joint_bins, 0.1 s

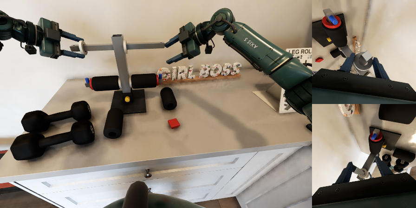R joints 85 38 -62 74 -80 61 105, 645 -128 265, 46 68 -56, -77 0 -64, 66. L joints 85 42 -57 63 -73 62 84, 676 225 289, 55 -69 -47, 65 0 76, 53. Torso joints 420. Base. Head -7 40. Camera 114 -10 444, 76 -9 -64, -12 -99 0

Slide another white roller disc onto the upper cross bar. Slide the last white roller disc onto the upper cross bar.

128 128 128 128 128 128 128 152 129 123 125 132 123 123 137 99 128 128 128 128 128 128
